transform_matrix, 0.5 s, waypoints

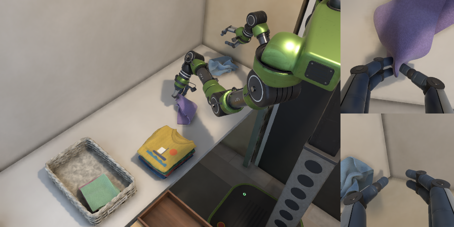R 586 -398 1082, 86 -6 -51, 51 -4 86, 33, tips 0 -26 146, 12 24 147, -12 24 147. L 616 -33 890, 17 -6 -98, 5 100 -6, 7, tips 0 11 142, 12 -14 145, -12 -12 144. Base. Camera -140 978 2050, 44 -54 -72, -77 -64 1
right matrix: 0.075 0.508 0.858 0.586 0.997 -0.038 -0.065 -0.398 -0.001 0.861 -0.509 1.082; gripper: 0.033; thumb: 0.000 -0.026 0.146; index: 0.012 0.024 0.147; middle: -0.012 0.024 0.147
left matrix: -0.983 0.052 0.174 0.616 0.041 0.997 -0.064 -0.033 -0.177 -0.056 -0.983 0.890; gripper: 0.007; thumb: 0.000 0.011 0.142; index: 0.012 -0.014 0.145; middle: -0.012 -0.012 0.144
base: 0.000 0.000 0.000

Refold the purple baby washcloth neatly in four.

right matrix: 0.075 0.508 0.858 0.586 0.997 -0.037 -0.066 -0.398 -0.002 0.861 -0.509 1.082; middle: -0.012 0.025 0.147
left matrix: -0.825 -0.018 0.565 0.554 -0.277 0.885 -0.375 -0.065 -0.493 -0.466 -0.735 1.053; gripper: 0.000; thumb: 0.000 -0.013 0.129; index: 0.012 0.008 0.135; middle: -0.012 0.007 0.135
